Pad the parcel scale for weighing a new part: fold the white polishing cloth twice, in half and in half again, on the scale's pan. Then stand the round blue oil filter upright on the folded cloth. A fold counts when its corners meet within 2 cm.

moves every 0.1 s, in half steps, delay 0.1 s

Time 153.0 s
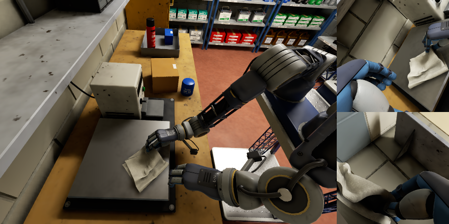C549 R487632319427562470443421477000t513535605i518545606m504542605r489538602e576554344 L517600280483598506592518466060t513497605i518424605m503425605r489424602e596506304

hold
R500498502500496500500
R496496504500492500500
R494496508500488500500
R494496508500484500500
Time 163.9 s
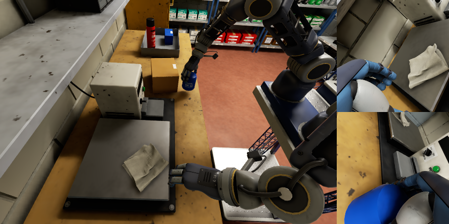C549 R533621426500600500435500424073t513495604i517584606m504576605r490577602e578519394 L517600280484598506592518466060t513497605i518424605m503425605r489424602e596506304

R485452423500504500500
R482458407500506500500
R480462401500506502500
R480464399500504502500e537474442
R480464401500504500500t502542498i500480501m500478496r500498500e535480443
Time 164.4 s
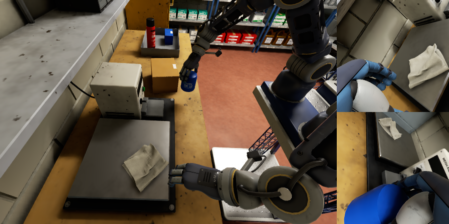C549 R528609402500600500432500426047t514511606i517571608m504570605r490577602e589510379 L517600280483598506592518466060t513497605i518424605m503425605r489424602e596506304

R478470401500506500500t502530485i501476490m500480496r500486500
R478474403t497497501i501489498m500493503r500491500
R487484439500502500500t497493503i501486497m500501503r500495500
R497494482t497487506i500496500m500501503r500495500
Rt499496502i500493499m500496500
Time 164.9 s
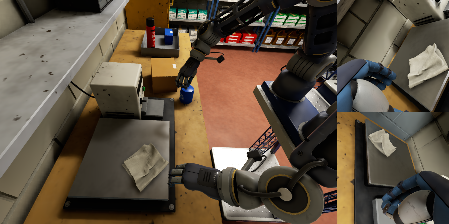C549 R523603381500600500430500429004t513533603i518547606m504554605r489568602e595507370 L517600280484598506592518466060t513497605i518424605m503425605r489424602e596506304

R502498500t500501500m500495500r500495500
Rt500503500m500495500r500495500
R504498504t500490500i500508500m500507500r500494500
R505502512t500478500i501527500m500518500r500507500
R507508522500498500500t500466500i500534500m500531500r500519500
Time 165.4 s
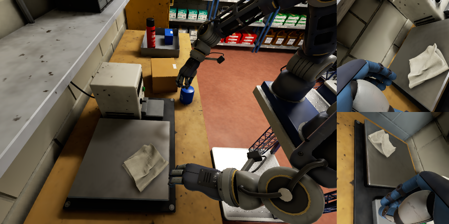C549 R523603381500600500430500429008t513529604i518546605m503552605r490560602e595507371 L517600280483598506592518466060t513497605i518424605m503425605r489424602e596506304

R512514537500496500500t500464499i500541498m500534500r500527499
R516518549500494500500t500469495i499534493m500533495r500531494
R518522555500492500500t500480494
R518524557500492500500t500489494m500512495r500513495
R518522557500494500500t500495497
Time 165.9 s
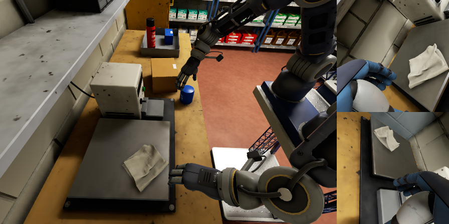C549 R526609393500600500434500425081t513484600i517596600m503596602r489596598e589510377 L517600280483598506592518466060t513497605i518424605m503425605r489424602e596506304

R516522555500496500500
R514526549
R514526545
R514526541e475522519
R512522535e477522515
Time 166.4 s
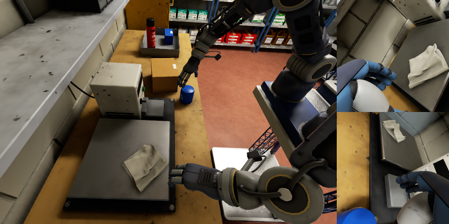C549 R530616407500600500435500424081t513481599i517598599m503599600r489599597e583514384 L517600280483598506592518466060t513497605i518424605m503425605r489424602e596506304

R509516526
R505508516
hold
hold
hold
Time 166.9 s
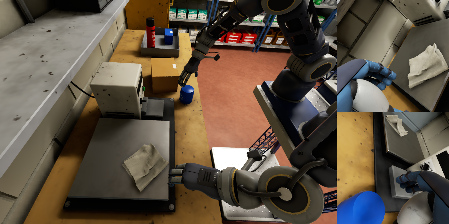C549 R531619411500600500435500424081t513481598i517598599m503599600r489599597e581517386 L517600280484598506592518466060t513497605i518424605m503425605r489424602e596506304

R502504500
R502514500
R502526500
R502536500
R502542498500498500500
R500544498
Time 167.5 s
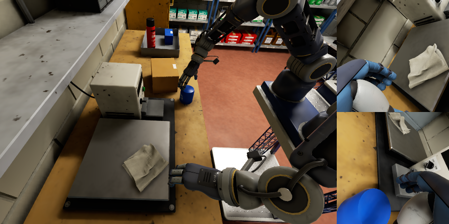C549 R531626411500600500436500424081t513481598i517598599m503599600r489599597e576522387 L517600280483598506592518466060t513497605i518424605m503425605r489424602e596506304

R500544498
R502540498500500502500
R502528498
R502518500
R502508502
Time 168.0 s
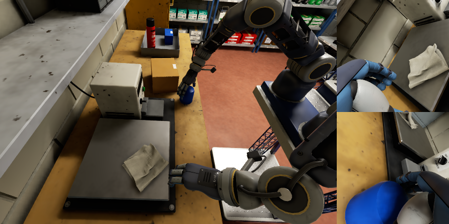C549 R531637411500600500436500423081t513481598i517598599m503599600r489599597e572528389 L517600280483598506592518466060t513497605i518424605m503425605r489424602e596506304

hold
hold
Rt500504502i500495503m500495503r500496503
Rt500505503
Ri500495503m500495503r500496503
Ri500495503m500495503r500495503
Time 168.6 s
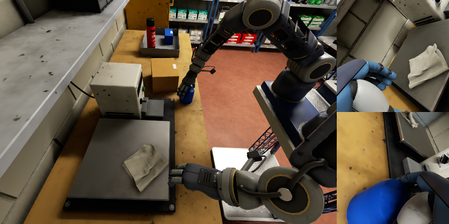C549 R531637411500600500436500423081t513484600i517594602m503595603r489596599e572528389 L517600280483598506592518466060t513497605i518424605m503425605r489424602e596506304

Rt500502501i500495503m500495502r500495503
R502498500t500505502i500499500m500495501r500494502
Rm500495500r500494501
Rt500499500r500495500
Rt500498499m500494501r500495500
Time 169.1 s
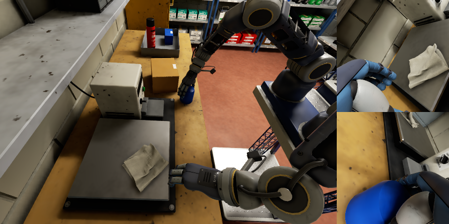C549 R531637411500600500436500423081t513488603i517591603m503587605r490587602e572528389 L517600280483598506592518466060t513497605i518424605m503425605r489424602e596506304

Ri500501500m500494501r500495500
Rm500494500r500495500
Ri500501500m500495500r500495500
Rt500507502i500496501m500499500r500499500
Rt501525504i500486503m500494500r500501500
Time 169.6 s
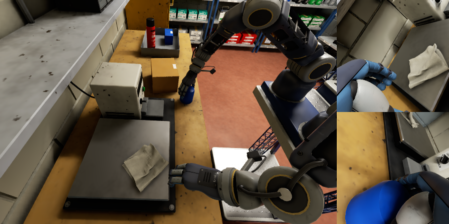C549 R531637411500600500436500423081t512487602i517592603m503581605r490580602e572528389 L517600280484598506592518466060t513497605i518424605m503425605r489424602e596506304

Rt501541502i500477504m500489500
Rt502542498i500477503m500486499
Rt501540496i500472501m500475497r500498500
Rt502542494m500473495r500491500
Rm500473496
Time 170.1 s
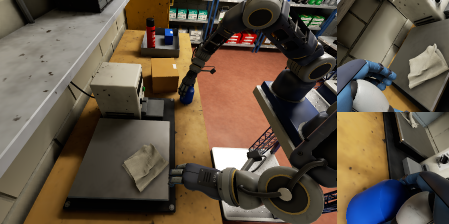C549 R531637411499600500436499423068t513500605i518581605m503581605r490579602e572528389 L517600280483598506592518466060t513497605i518424605m503425605r489424602e596506304

hold
Rt502543494r500494500
R502498498
R502488498
R502474500
R502452502e519474489
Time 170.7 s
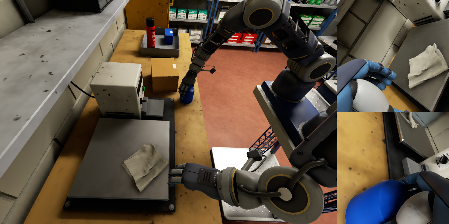C549 R531636411500600500436500423068t513499604i518580605m503580605r489574602e573526389 L517600280484598506592518466060t513497605i518424605m503425605r489424602e596506304

R500432500
R498426490
R495430478500502500500
R488440453t501544494i499476500m501475496r501494500
R483450431500504500500
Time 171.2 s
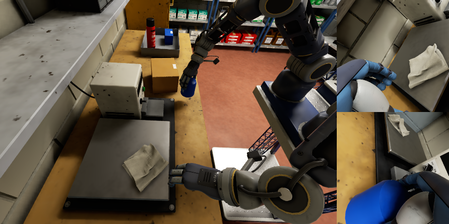C549 R530619407500600500435500424068t513499604i518580605m503580605r489574602e582515383 L517600280484598506592518466060t513497605i518424605m503425605r489424602e596506304

R478458413500506500500
R474462405500506500500e532482447
R474464403500504500500e530488447
R474464403500504500500
R474464405500506500500
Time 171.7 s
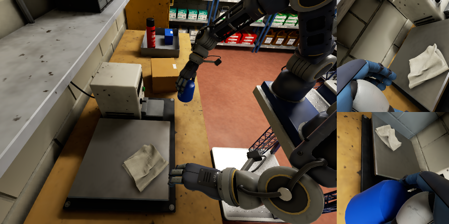C549 R523609382500600500432500427068t513499604i517580605m503580606r489573602e592509370 L517600280484598506592518466060t513497605i518424605m503425605r489424602e596506304

R474464405
R470472405500504500500
R464482404
R458492406t500544494
R454498408
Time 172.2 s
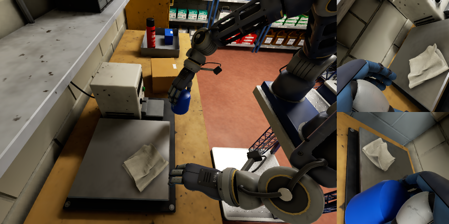C549 R514602356501600501429501429068t513499604i517580605m503580606r489573602e595512359 L517600280483598506592518466060t513497605i518424605m503425605r489424602e596506304

R452502408
R452502408498500502500e480552453
R452502410e478556455
R452502408
R452502408
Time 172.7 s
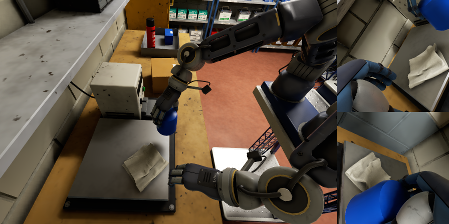C549 R500604330501600500429501429068t513499604i517580605m503580606r489573602e589526347 L517600280483598506592518466060t513497605i518424605m503425605r489424602e596506304

R454504410
R457508420
R465514432
R474522451
R485528467
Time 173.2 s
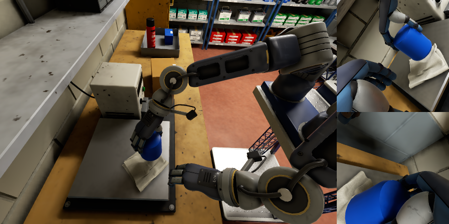C549 R488608308501600500429501429068t513499604i517580605m503580606r489573602e581545342 L517600280483598506592518466060t513497605i518424605m503425605r489424602e596506304

R493522484
R496512492t500543494
R500504498
hold
hold
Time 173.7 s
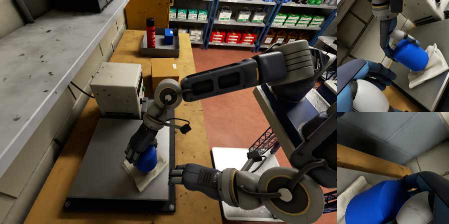C549 R486613304500600500429500429068t512499604i517579605m503580606r489573602e580549341 L517600280483598506592518466060t513497605i518424605m503425605r489424602e596506304

hold
hold
hold
R502494504
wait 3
R502498500
R502504500
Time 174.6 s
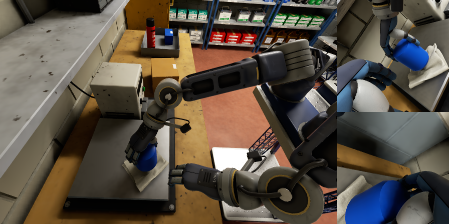C549 R486613304500600500429500429068t512499604i517579605m503580606r489573602e580549341 L517600280484598506592518466060t513497605i518424605m503425605r489424602e596506304

R504508502
R504508502
R502506500
R502506502
R502508502
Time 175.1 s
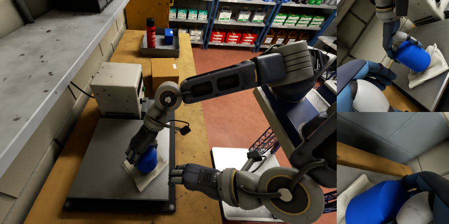C549 R486616304500600500429500429068t512499604i517579605m503580606r489573602e579550341 L517600280484598506592518466060t513497605i518424605m503425605r489424602e596506304

R502508500
R502506500
R504506502
R504508502
R502506500
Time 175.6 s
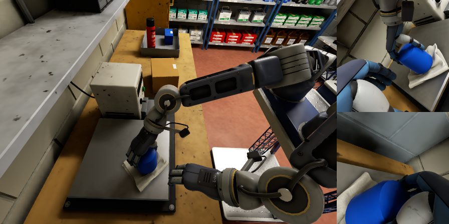C549 R486619304500600500429500429068t512499604i517579605m503580606r489573602e579552341 L517600280483598506592518466060t513497605i518424605m503425605r489424602e596506304

R502506502
R502508502
R502508500
R502508500
R504510502
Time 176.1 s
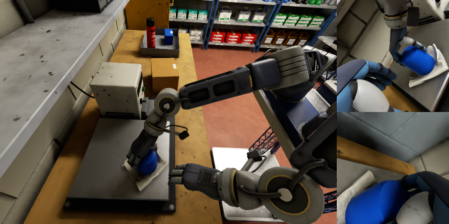C549 R486621304500600500429500429068t512499604i517579605m503579606r489573602e579553341 L517600280483598506592518466060t513497605i518424605m503425605r489424602e596506304

R502496502
hold
R504498500
hold
hold
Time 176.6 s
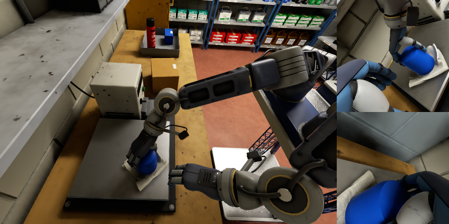C549 R486621304500600500429500429068t512499604i517579605m503579606r489573602e579553341 L517600280484598506592518466060t513497605i518424605m503425605r489424602e596506304

hold
R502490502
R500484502
R496482502
R492484504
R492490506
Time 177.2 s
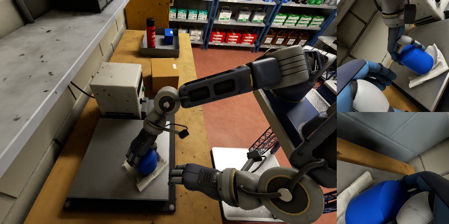C549 R485619304500600500429500429068t512499604i517579605m503579606r489573602e578553342 L517600280483598506592518466060t513497605i518424605m503425605r489424602e596506304

R492494506t501542494i499478500
hold
hold
hold
R500498502
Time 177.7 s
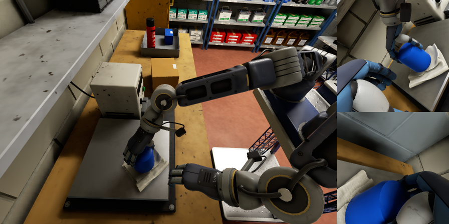C549 R483619305500600500429500429068t512499604i517579605m503579606r489573602e577554343 L517600280483598506592518466060t513497605i518424605m503425605r489424602e596506304

R496500502
R494502502
R494502500
R494502502
R492500504
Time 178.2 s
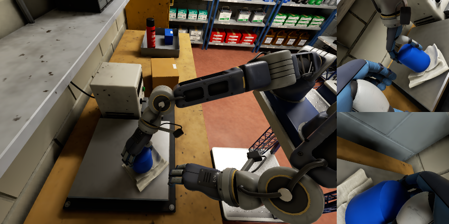C549 R481620305500600500429500429068t512499604i517579605m503579606r489573602e575558344 L517600280483598506592518466060t513497605i518424605m503425605r489424602e596506304

R494500504
R496500502
R500500500
R502500502
hold
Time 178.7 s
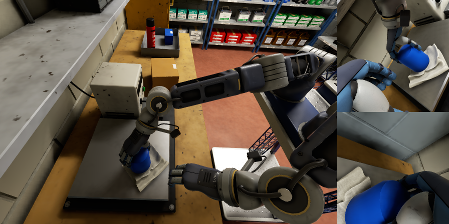C549 R480621305500600500429500429068t512499604i517579605m503579606r489573602e573560346 L517600280483598506592518466060t513497605i518424605m503425605r489424602e596506304

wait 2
R502500502t501532498i499484501m500483498r501496500
Rt500511501i500495501m500493500r500499500
Rt500499500i500501500m500501500r500501500
R504500502t499497500i500503500m500503500r500503500
Rt499495500i500504500m500505500r500505500
Rt500487497i500513497m500515497r500518498
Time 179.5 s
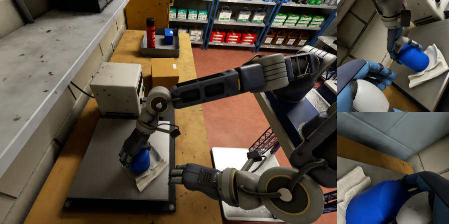C549 R480621305500600500429500429078t512494604i517584605m503583606r489576602e573560346 L517600280483598506592518466060t513497605i518424605m503425605r489424602e596506304

Rt501488496i500513496m500513497
Rt501490496i500511496m500508498r500513498
Rt501495497i500503498m500501499r500506499
Ri500498500r500502499
R502496500t500503501i500497501
